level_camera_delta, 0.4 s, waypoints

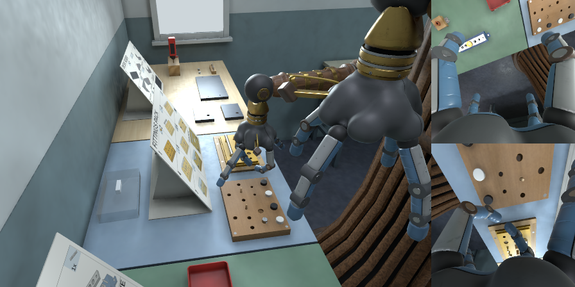R 116 609 762, 0 100 1, -65 -1 76, 16, tips 0 -18 163, 146 0 157, 0 18 163, -146 0 158. L 203 309 349, 0 100 1, -52 0 85, 195, tips 0 110 179, 110 0 179, 0 -110 179, -110 0 179. Base. Camera 672, -1 56 83, 100 2 0

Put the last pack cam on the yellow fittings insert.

R509505335499503500501t500500500i500500500m500500500r500500500 L500500500 B500500500
